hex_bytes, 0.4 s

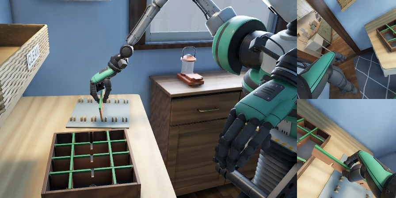R -169 444 1040, 3 100 -1, -99 3 -11, 1, tips 15 38 124, 24 53 125, 6 53 126, -10 42 56, -22 42 51. L 186 277 442, 0 100 1, 87 0 49, 96, tips 15 12 123, 21 -106 124, 4 -106 125, -13 -107 122, -28 -104 102. Camera 569, 2 38 92, 100 -4 0

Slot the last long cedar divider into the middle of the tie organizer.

82A7FC79EA4A812732FFF800800800800800800800800800800800800800800800801800800800800800000800800800800800800800800800800800800800800800
